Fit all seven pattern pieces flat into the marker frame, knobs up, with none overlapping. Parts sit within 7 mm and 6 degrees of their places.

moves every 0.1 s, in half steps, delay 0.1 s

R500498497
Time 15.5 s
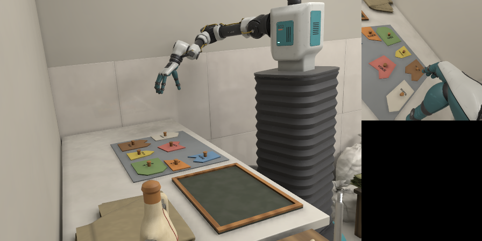C515 R482558636500600500423500436096t515488623i521606624m504606625r487607622l472604602e544492718

hold
Ri501500500r500489501l500498501
Ri502500500m501500500r500458494l502476507
Rm502500500r502436467l506446496
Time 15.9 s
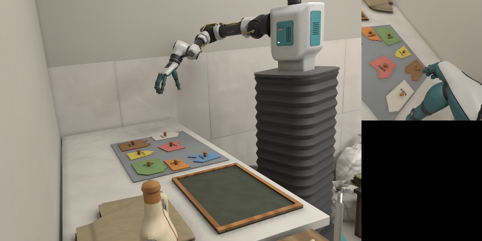C515 R481558636500600500423500436096t515488623i522605624m504606625r487591622l472598605e544491717

Rm502500500r503449447l507439468
Ri501500500r502476456l504462454
Rl502488463
Rl500500483
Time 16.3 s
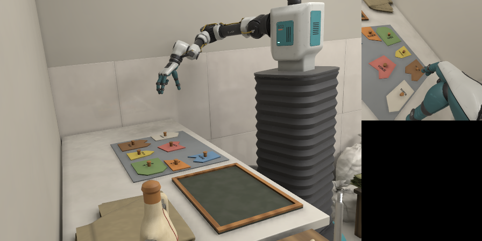C515 R481558636500600500423500436096t515488623i524605624m506606625r490540571l478539565e544491717

Rr500501495l501500494
Rr500500498
R497496500500500503500r500500498
R492496503501502504500r500500498
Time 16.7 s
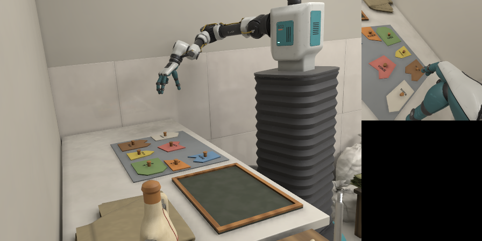C515 R481558636500600500423500436096t515488623i524605624m506606625r490540568l479539560e544493718

R483496508500504507500r500500498
R477496513500508510500
R471496515500510513500
R466498518499510516500e515560504
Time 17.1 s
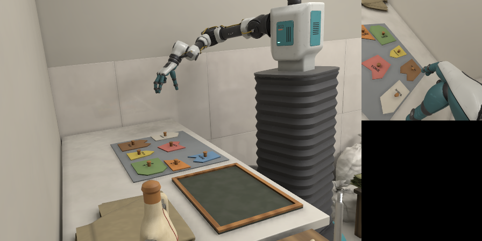C515 R477557638494600500421495439096t515488623i524605624m506606625r490540566l479539559e546499719

R461498522502512519500e521568502
R459502526500516520500e519580496
R459504529503518520500
R460508530503520520500
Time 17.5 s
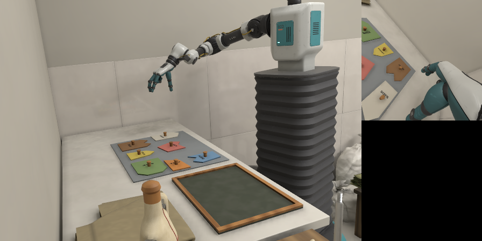C515 R468558644481598501416485448096t515488623i524605624m506606625r490540566l479539559e550513718

R465512529504522519500
R469518529504526519500
R474522525505528516500
R478526521504530515500
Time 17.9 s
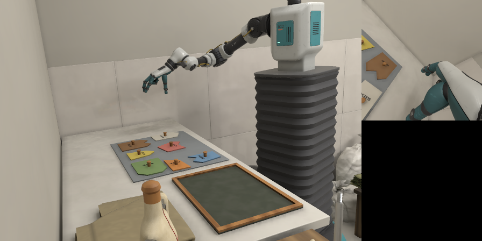C515 R461561650470595508411475461096t515488623i524605624m506606625r490540566l479539559e555531712

R485530516503532510500
R491540512498538504500
R498550507492544496500
R503560498486548491500
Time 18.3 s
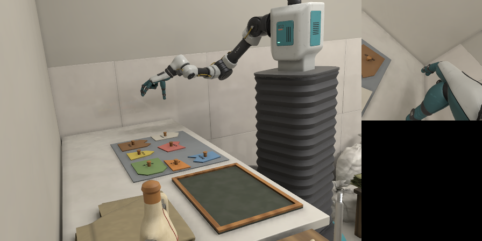C515 R458569653470594514405472485096t515488623i524605624m506606625r490540566l479539559e559547698

R510564487482550486500
R516566475480550483500
R522560463481548482500
R526554455482542483500
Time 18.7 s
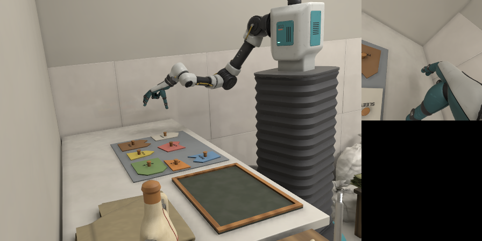C515 R462583649485598509404484521096t515488623i524605624m506606625r490540566l479539559e561558679

R528544451486536485500
R528536451489532486500
R525528453492526489500
R523520457493520490500
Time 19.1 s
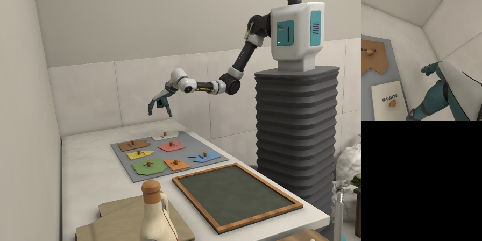C515 R467591639496600502410495543096t515488623i524605624m506606625r490540566l479539559e562561664

R519514466495516494500
R515506476496510495500
R511502484498506497500
hold
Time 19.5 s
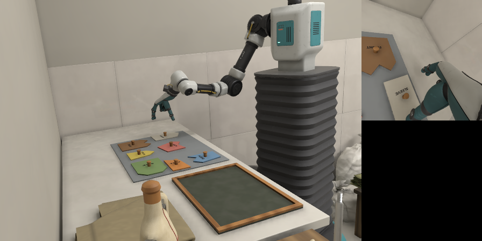C515 R470593634500600500413500550096t515488623i524605624m506606625r490540566l479539559e563562657

hold
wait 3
R503496500
R506494501
hold
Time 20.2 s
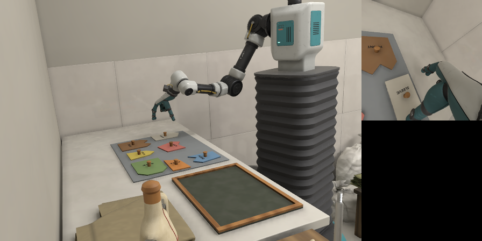C515 R470593634500600500414500550096t515488623i524605624m506606625r490540566l479539559e563562657

hold
R502496499
hold
R502500499t500505501i500493501m500494500
R502522499t500512501i500485501m500488500
R503546500t500512501i500486501m500488500
